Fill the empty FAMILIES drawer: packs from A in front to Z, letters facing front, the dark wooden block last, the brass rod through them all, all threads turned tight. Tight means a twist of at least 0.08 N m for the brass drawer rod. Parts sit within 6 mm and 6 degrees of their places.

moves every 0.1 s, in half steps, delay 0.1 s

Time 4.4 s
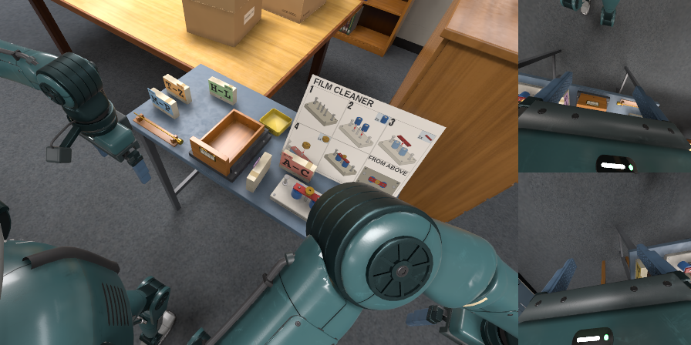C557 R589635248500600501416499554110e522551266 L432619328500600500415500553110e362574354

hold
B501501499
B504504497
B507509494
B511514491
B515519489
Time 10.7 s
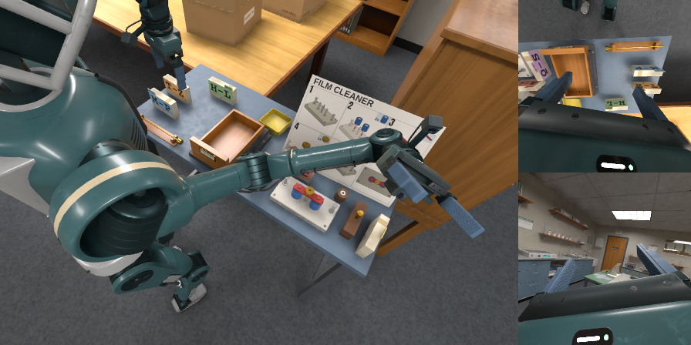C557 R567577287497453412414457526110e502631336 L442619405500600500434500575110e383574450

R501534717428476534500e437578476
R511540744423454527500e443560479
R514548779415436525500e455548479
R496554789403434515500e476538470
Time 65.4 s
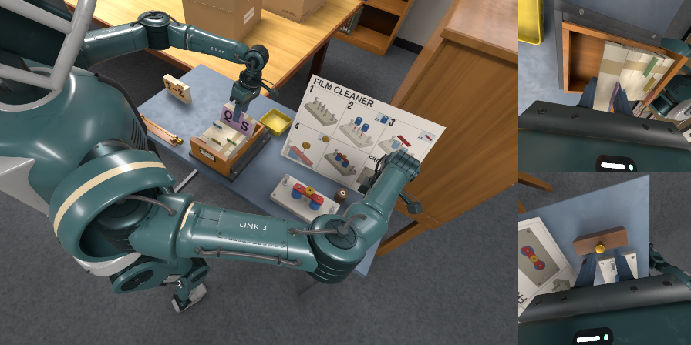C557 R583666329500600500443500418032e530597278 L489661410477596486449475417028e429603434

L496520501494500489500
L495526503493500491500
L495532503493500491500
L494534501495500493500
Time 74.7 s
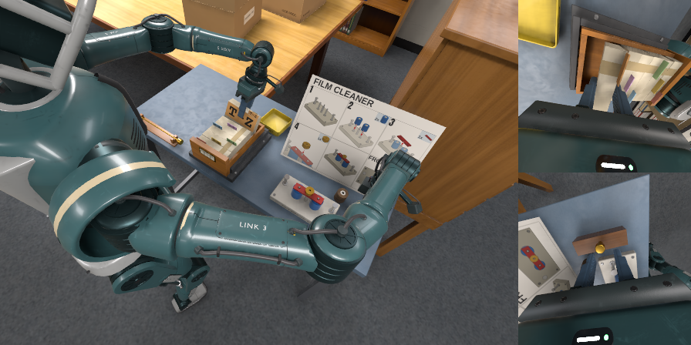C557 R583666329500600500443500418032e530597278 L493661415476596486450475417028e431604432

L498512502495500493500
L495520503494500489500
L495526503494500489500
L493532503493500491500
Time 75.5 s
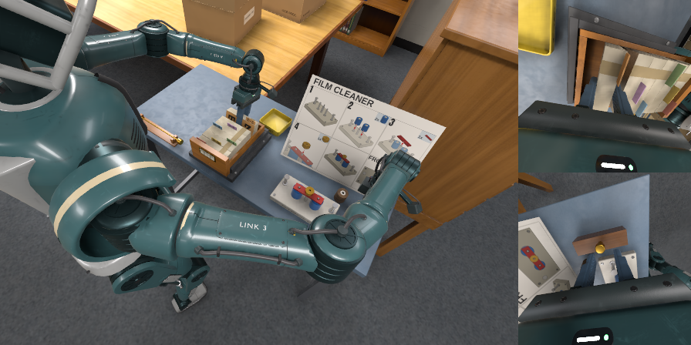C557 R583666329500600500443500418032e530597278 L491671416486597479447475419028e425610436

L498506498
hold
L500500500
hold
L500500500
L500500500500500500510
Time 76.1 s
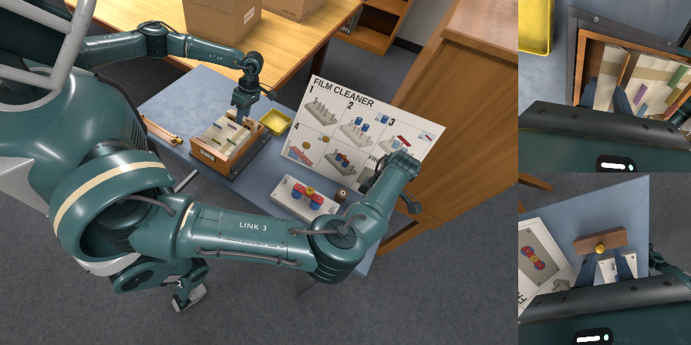C557 R583666329500600500443500418032e530597278 L491672415486597479447475419028e425611436

L500500500500500500505
R502500500500500500509 L500498500
R507500505500498500500 L500484500
R511502510500496500500 L498462500
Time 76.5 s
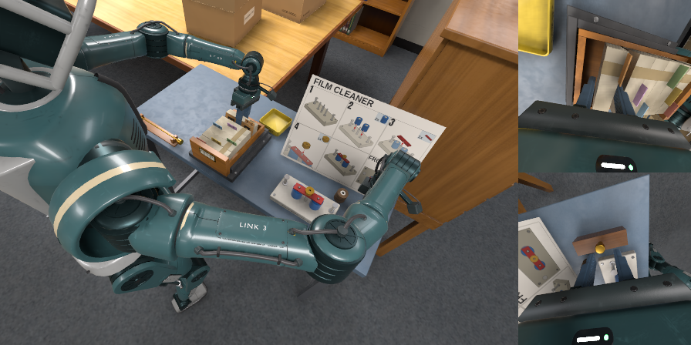C557 R583666329500600500443500418033e530597278 L491672415486597479447475419033e425611436

R509502507 L494436501
L484422502502502498500
L453436503507508495500
L420464506509514493500
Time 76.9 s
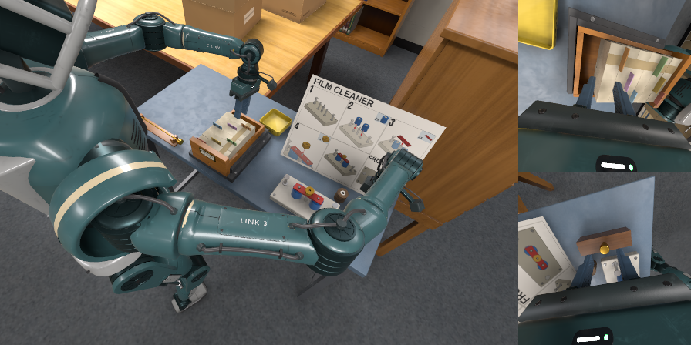C557 R585666330500600500444500417041e531597281 L490660415486597480447476419033e423605438

L402484507509518491500
L400490507512518490500
L400490505512518490500
L400490505511518492500
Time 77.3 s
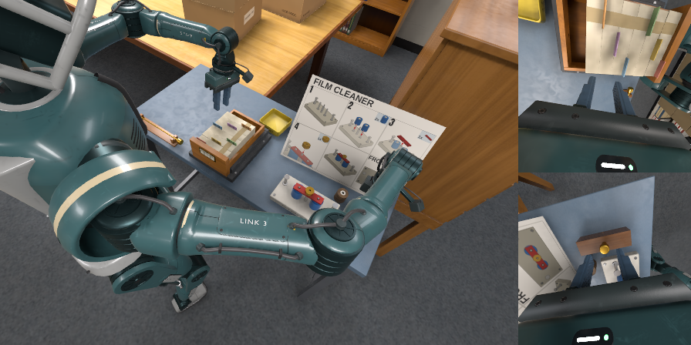C557 R585666330500600500444500417041e531597281 L471655417492599489436486424033e405602448

L402490505511518492500
L408492506509516491500
L429494503507512493500
L451496503505508497500
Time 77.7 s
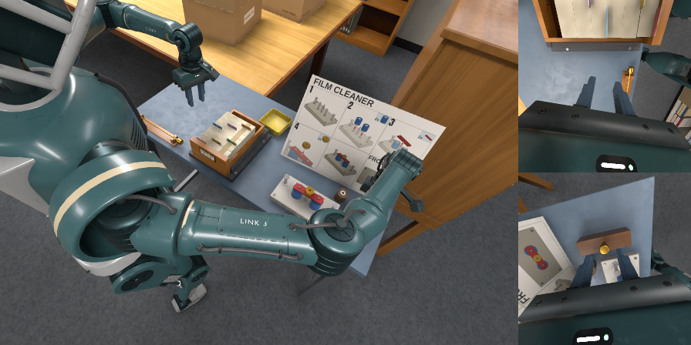C557 R585666330500600500444500417041e531597281 L451652418498600498427497432033e385600452

L476498500
hold
hold
hold
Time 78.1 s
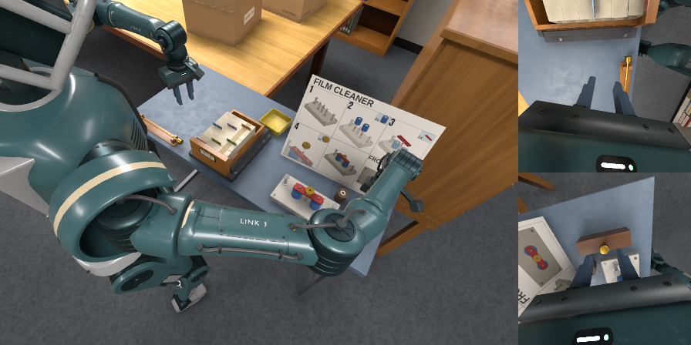C557 R585666330500600500444500417041e531597281 L444652418500600500424500435033e378600453

R502512500500500500494
R504526501502502500500
R504538501
R502540500
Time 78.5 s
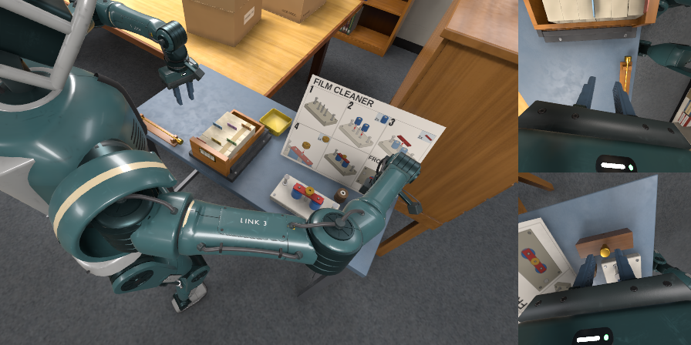C557 R586670330500600500443500418035e531599282 L444652418500600500424499435033e378600453

R500536500
R500528500
R500516500
hold
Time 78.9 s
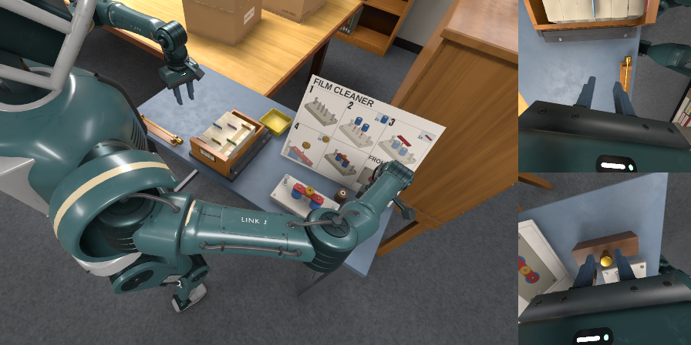C557 R586677330500600500443500418035e530602284 L444652418500600500424499435033e378600453

hold
R500500500500500500464
R500500500
hold
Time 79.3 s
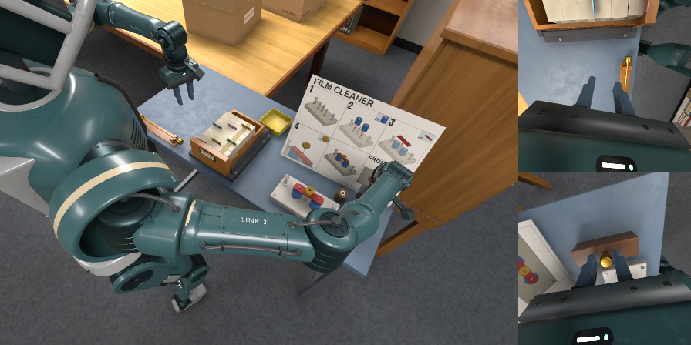C557 R586677330500600501443500418026e530602284 L444652418500600500424499435033e378600453

hold
hold
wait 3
R500480500
R500456500
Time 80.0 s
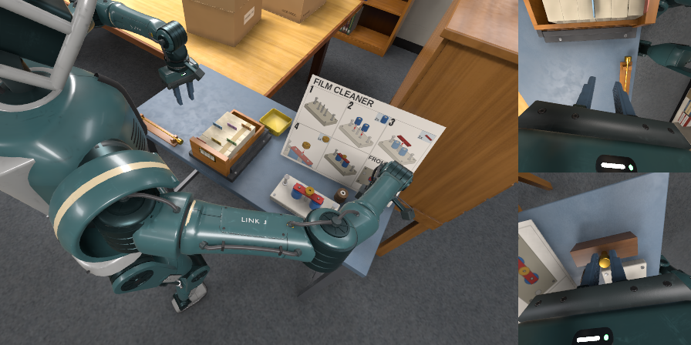C557 R586677330500600501443500418018e530602284 L444652418500600500424499435033e378600453

R502426500
R500406502
R493394509500498500500
R483398518500492500500
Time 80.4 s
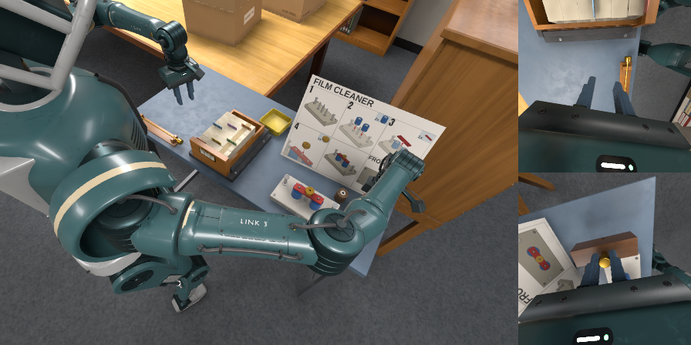C557 R586663331500600501443501418018e531597281 L444652418500600500424499435033e378600453

R464422537500482500500
R443452558500472500500
R430478572498464502500
R426492576500462502500
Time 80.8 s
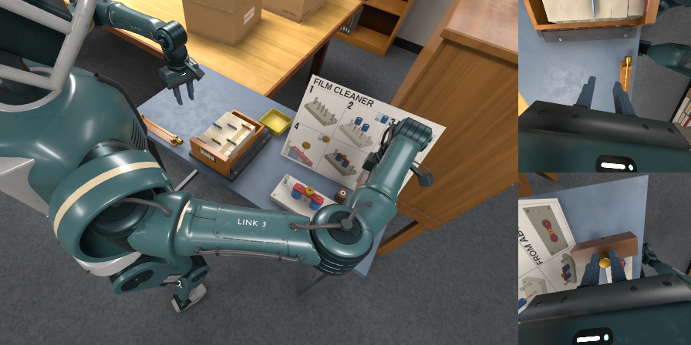C557 R578647338500600501454501411018e530590280 L444652418500600500424499435033e378600453

R426498576500462502500e501488533
R424500575500462500500e500490536 L500500500e500492500
R425500578500462500500
R423500577502462502500
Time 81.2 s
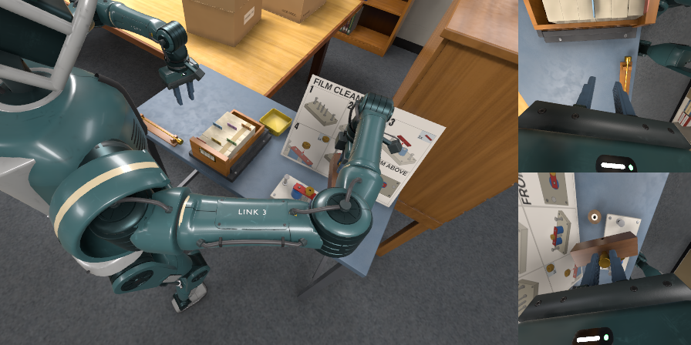C557 R562646354500600500481500402018e531588286 L444652418500600500424499435033e378599453

R426500576500464502500
R426500576500464500500
R424500575500462500500
R424498575502462500500
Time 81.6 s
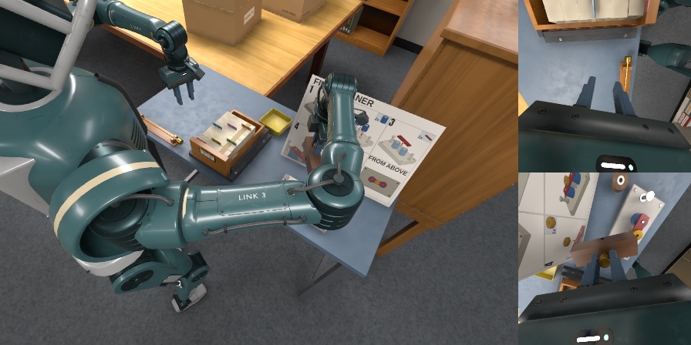C557 R546646371500600499508499400018e530588298 L444652418500600500424500435033e378599453

R426498576502462500500
R425498578500462500500
R426500576500464500500
R424500575500464500500
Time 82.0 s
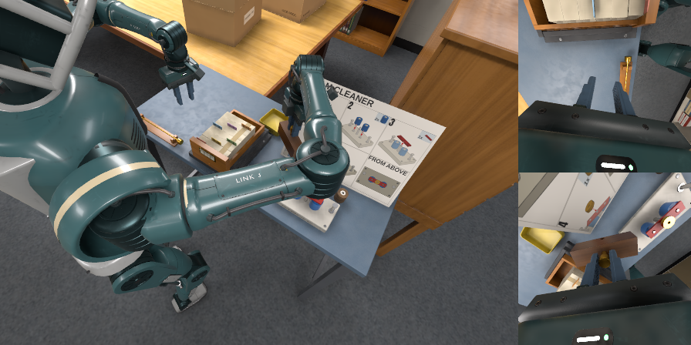C557 R530646387500600500536500407018e527588312 L444652418500600500424499435033e378599453

R426500576500462500500
R425498578500462502500
R423498577500462502500
R424498575502462500500
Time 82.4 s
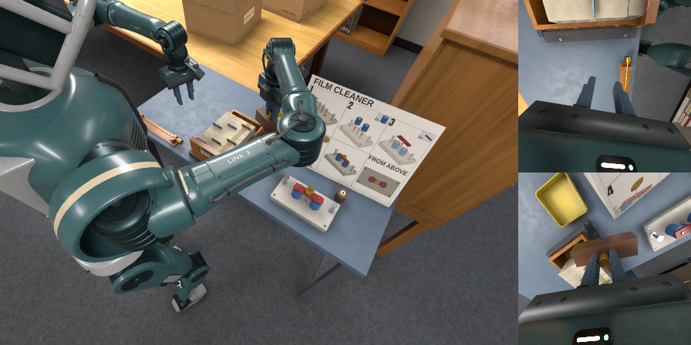C557 R514646403500600499560499420018e519589329 L444652418500600500424499435033e378599453

R426498574502464498500
R433502569500466500500
R452514547500476500500
R476524525502488500500
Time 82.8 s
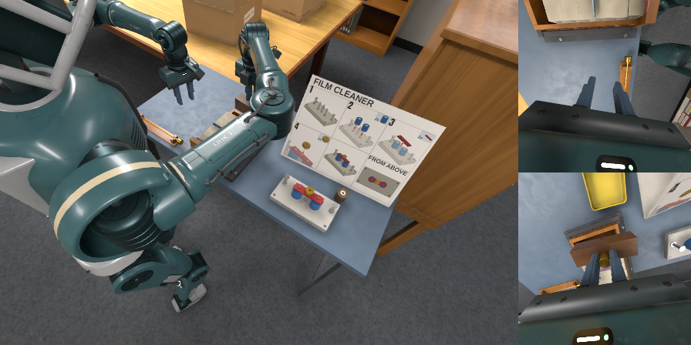C557 R498646419500600499579500439018e506590345 L444652418500600500424500435033e378599453

R495518507
hold
hold
hold
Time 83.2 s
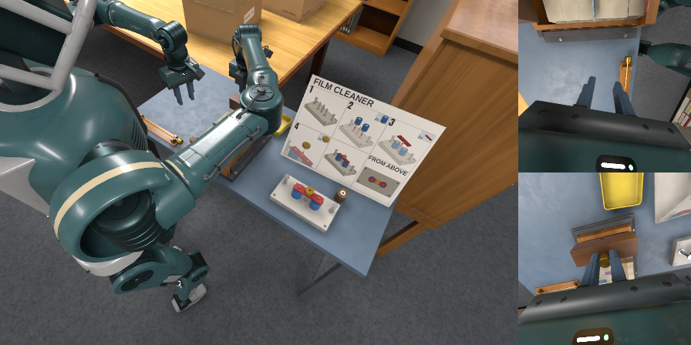C557 R495650422500600500582500443018e503592348 L444652418500600500424499435033e378599453

R495510493496500497500
R492522489492500497500
R489528490491500495500
R493526493493500493500
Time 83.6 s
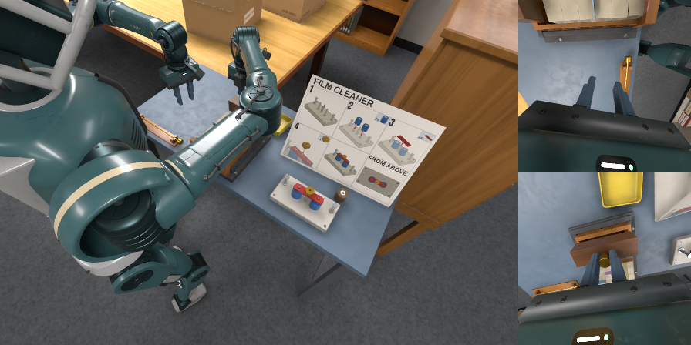C557 R494652421501600497582498443018e503593348 L444652418500600500424499435033e378599453

R495524495
R496518497
R498514498
R498512498
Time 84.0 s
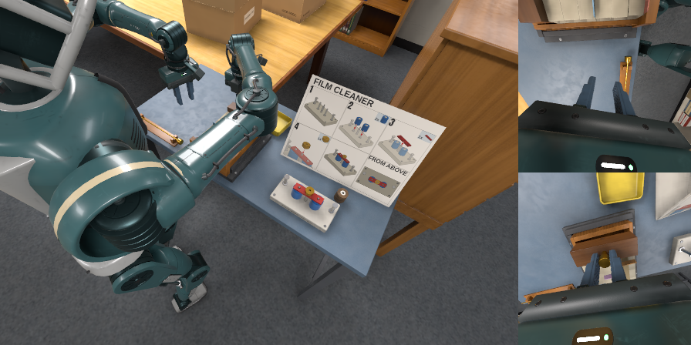C557 R493657420504600495582493444018e501595349 L444652418500600500424499435033e378599453

R498510502
R495510503
R498512502502500502500
R500518500505500507500
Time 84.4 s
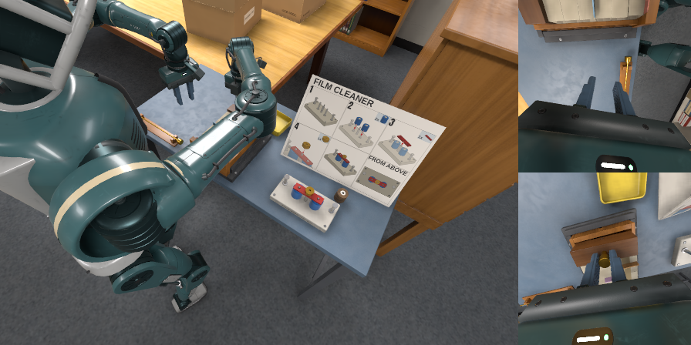C557 R493660420504600494582493444018e501596350 L444652418500600500424499435033e378599453

R502528498507500509500
R502534498505500509500
R502532498503500505500
R500524500
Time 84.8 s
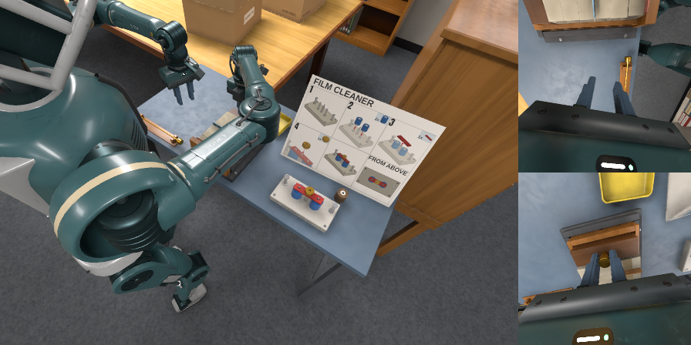C557 R493665420499600497583499444018e503600348 L444652418500600500424499435033e378599453

R500516500
R500510500
R500508500
R500506502
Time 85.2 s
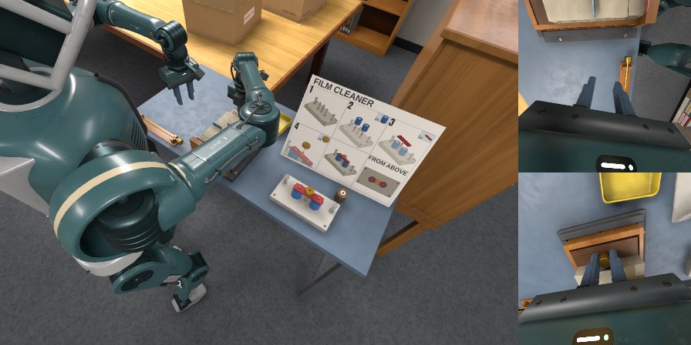C557 R493670420499600498583500444018e503602347 L444652418500600500424499435033e378599453

hold
hold
R500504500500500500513
hold
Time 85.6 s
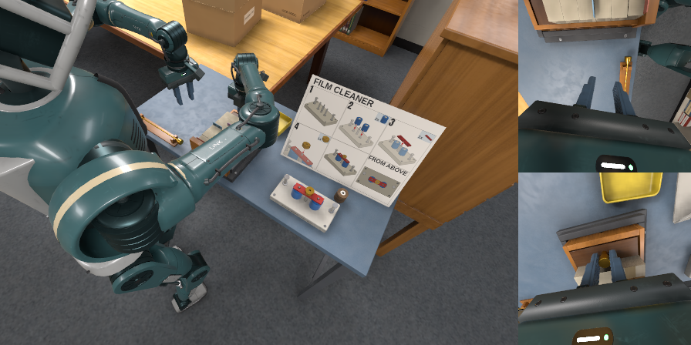C557 R494670420499600498583500444018e503603347 L444652418500600500424500435033e378599453

hold
hold
R500496500
R500478500
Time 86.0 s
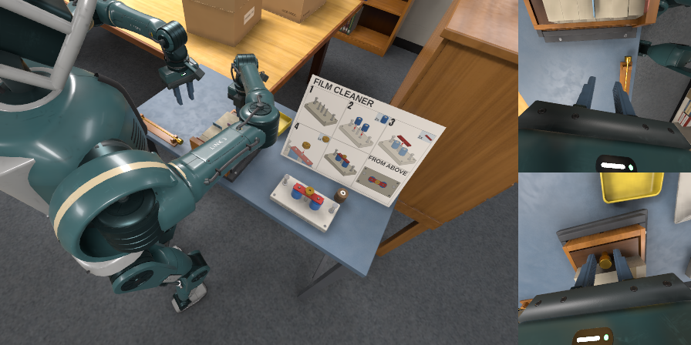C557 R493670420499600498583500444031e503603347 L444652418500600500424499435033e378599453

R500454500
R502424500
R502406500
R500416500
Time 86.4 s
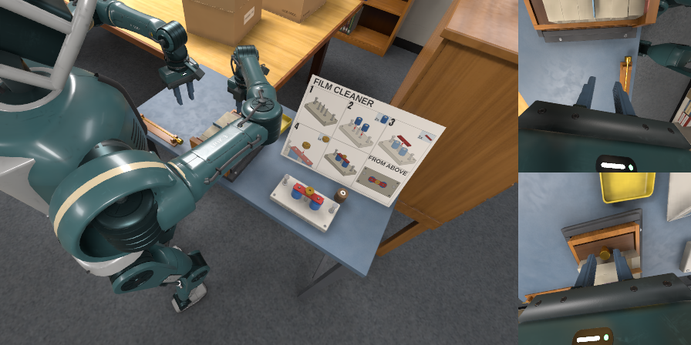C557 R494661420499600499583500444031e504598347 L444652418500600500424499435033e378599453

R500442500
R500472500
R500490500
R500500500
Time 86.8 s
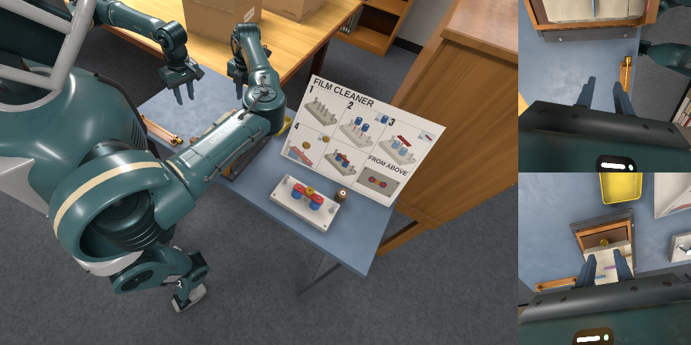C557 R494648420499600499583500444031e505591346 L444652418500600500424500435033e378599453

hold
B499500500
B494498500
R500500500500502500500 B484494501
B471490501
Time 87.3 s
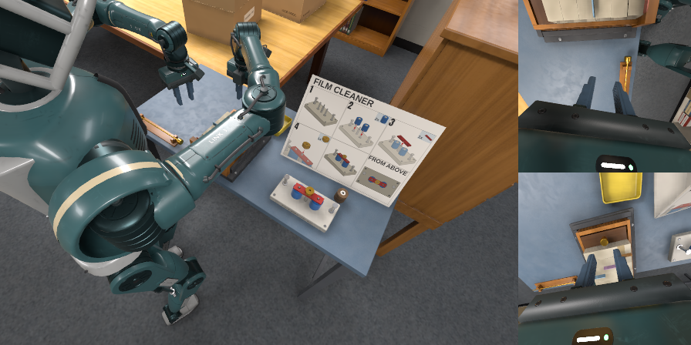C557 R493648419499600498583500444031e504591346 L444652418500600500424499435033e377599452

B460487501
B451485502
B444482503
B439481502
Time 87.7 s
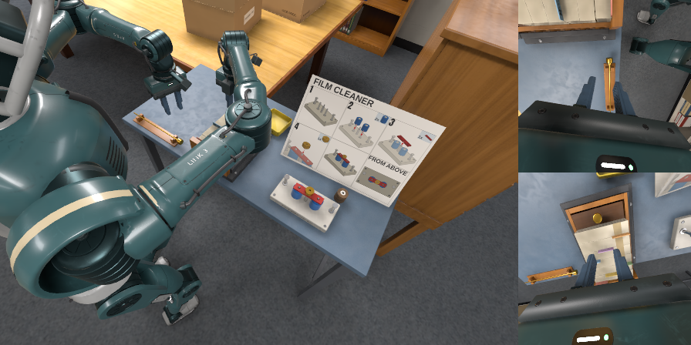C557 R484648406498600498582500443031e495591332 L435652404500600500424499435033e368599438

B438480502
B439480502
B442481502
B447483502
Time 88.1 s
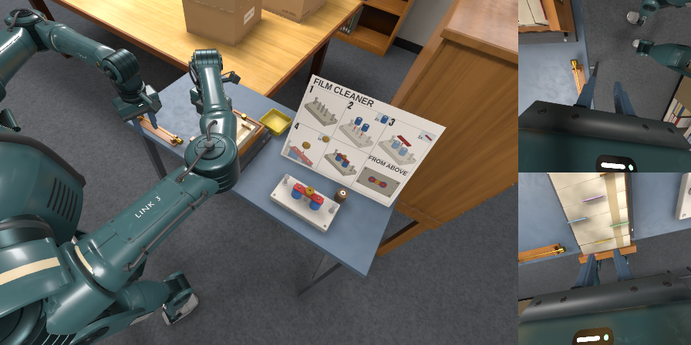C557 R469648382499600498583500444031e481591309 L420652380500600500425500434033e353599414

B455486502
B464489502
B476492501
B488496500
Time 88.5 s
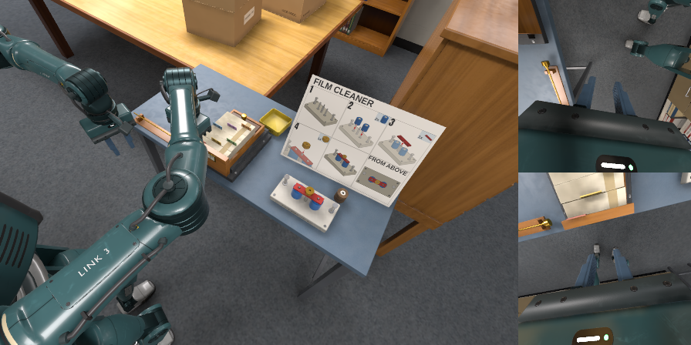C557 R457647365499600499583500444031e470591292 L408652362500600500425500434033e342599396

hold
hold
hold
hold
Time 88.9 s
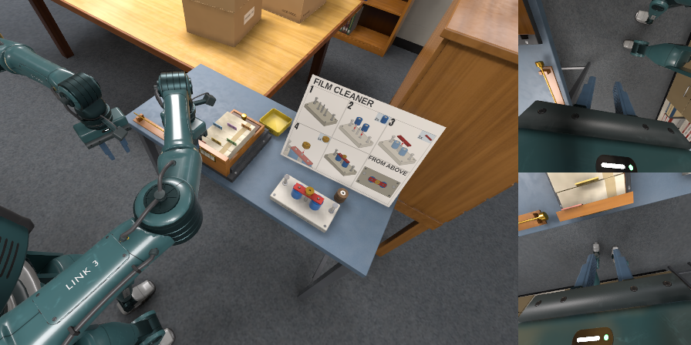C557 R456648363499600498583500444031e468591289 L407652360500600500425500434033e340599394

hold
hold
R502500498500498500500 L502500502500498500511
R510502489500488500500 L505502507500486498500
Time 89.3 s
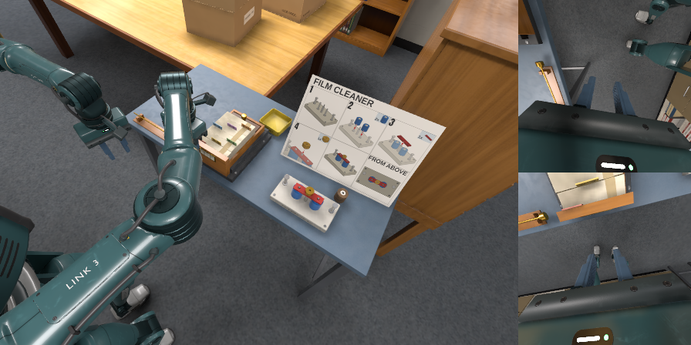C557 R456648363499600498583500444031e468591289 L407652360500600500425499434033e340599394

R522502477500476500500 L508504511501470496500
R534504463500460502500 L515506521499452494500
R546506452500448502500 L520508527499440494500
R551508447500442502500 L522508530501434492500
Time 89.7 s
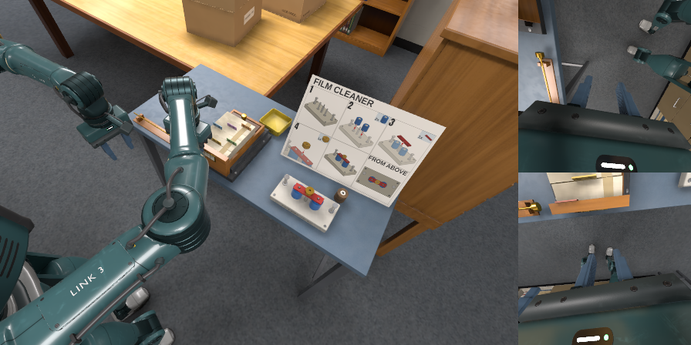C557 R460648358499600498591500459031e473591285 L409653362502600500440501420044e339599393

R553508443500440502500 L522510530501432492500
R551506443500438502500 L521510532499432492500
R551506445500438502500 L523508532499432492500
R551506445500438502500 L521508532501432492500
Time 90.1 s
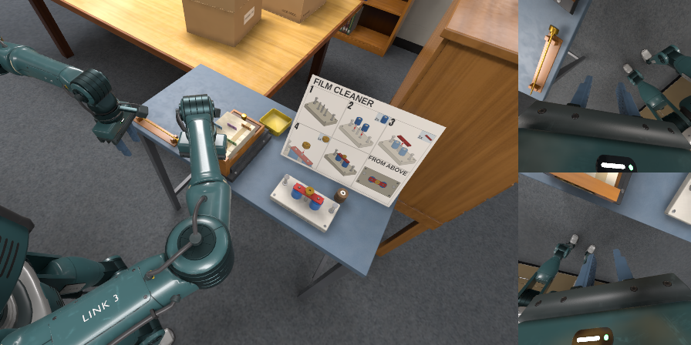C557 R471650346499600499600501503031e483592273 L413655369507600502486503401044e339601393

R553506445500440502500 L521510532501432492500e504502501
R551506445500440502500 L521508532499432492500e510500500
R548506449500444500500 L521508532499432492500
R539506459500454500500 L519510531501432492500
